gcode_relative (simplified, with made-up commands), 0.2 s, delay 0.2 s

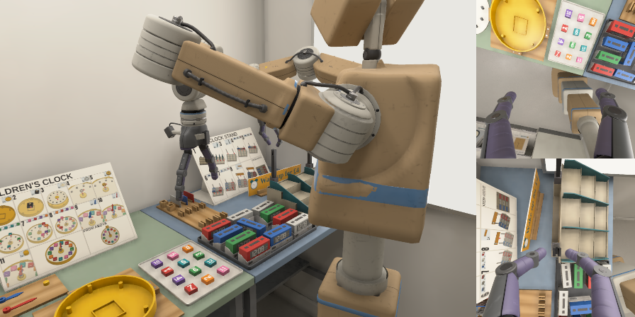R 452 -481 278, -11 -33 -94, -95 31 0, 30, tips 0 -23 146, 0 23 146. L 368 180 338, 0 0 -100, 0 -100 0, 126, tips 0 75 146, 0 -74 147. Base. Camera -103 826 636, 46 -84 -29, -88 -48 -3

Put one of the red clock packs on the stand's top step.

T1 G91 G1 X-19.3 Y13.2 Z-0.5 A0.2 B-0.2 C-11.5 S41.7
